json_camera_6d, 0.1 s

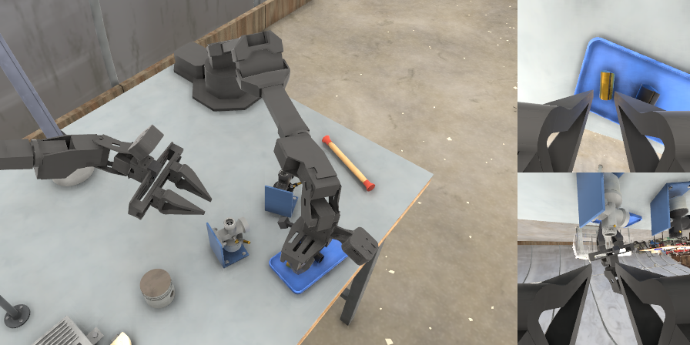R -100 54 747, 89 45 3, 34 -71 62, 28. L 82 177 801, -9 77 63, 55 -49 68, 25. Camera 748, -1 -66 -75
{"right": {"position": [-0.100, 0.054, 0.747], "rotation": [-0.299, 0.540, 0.787, 0.340, -0.711, 0.616], "gripper": 0.028}, "left": {"position": [0.082, 0.177, 0.801], "rotation": [-0.833, -0.407, 0.374, 0.545, -0.492, 0.679], "gripper": 0.025}}

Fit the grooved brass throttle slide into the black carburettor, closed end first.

{"right": {"position": [-0.132, 0.049, 0.732], "rotation": [-0.298, 0.538, 0.789, 0.341, -0.712, 0.614], "gripper": 0.028}, "left": {"position": [0.082, 0.180, 0.804], "rotation": [-0.832, -0.409, 0.375, 0.547, -0.493, 0.677], "gripper": 0.025}}
